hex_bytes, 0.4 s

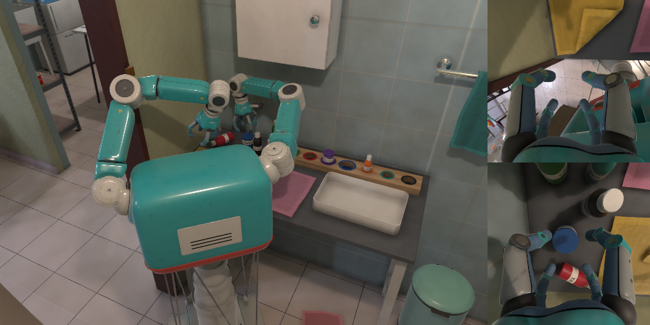R -18 916 1530, 13 99 -6, -91 10 -40, 69, tips 0 -41 123, 41 0 123, 0 41 123, -41 0 124. L -179 745 1190, -38 89 25, 91 31 26, 56, tips 0 34 123, 35 0 123, 0 -35 123, -35 0 123. Base. Camera 1020, -2 59 81, 100 3 0

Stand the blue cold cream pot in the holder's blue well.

77E84397280B7FA7D27398008008008008008008008008008008008008008008008008008008EF800800800800800800800800800800800800800800800
